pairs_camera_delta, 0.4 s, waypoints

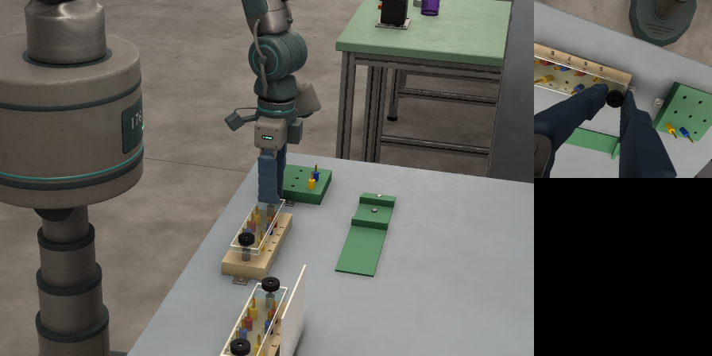R 10 23 1565, -3 91 42, 23 -40 89, 25. Camera 752, 3 -90 -43

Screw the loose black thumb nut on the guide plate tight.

position x=+8 y=+4 z=-6 rotation rx=-1.4 ry=+49.5 rz=+22.5 grip=-3
